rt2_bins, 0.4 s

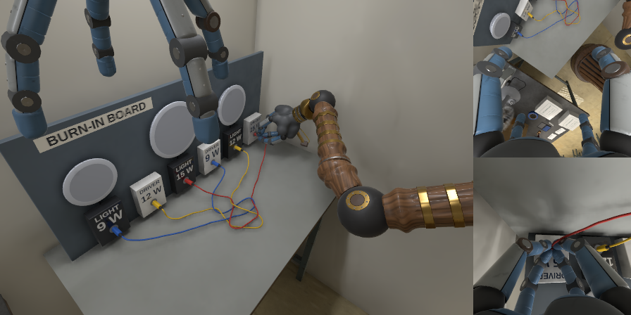R 922 -298 61, 71 19 -68, 28 81 52, 5, tips 0 -14 179, 15 0 179, 2 10 175, -9 -2 175. L 618 280 501, 0 0 -100, 0 -100 0, 195, tips 0 110 179, 110 0 179, 0 -110 179, -110 0 179. Camera 347 397 616, 57 -56 -60, -68 -73 2

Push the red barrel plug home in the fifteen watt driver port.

0 125 127 129 128 128 128 255 128 127 129 129 128 128 128 128 128 127 128 128 128 128 128 128 128 128 0 128 128 128 128 128 128 128 128 128 128 128 128
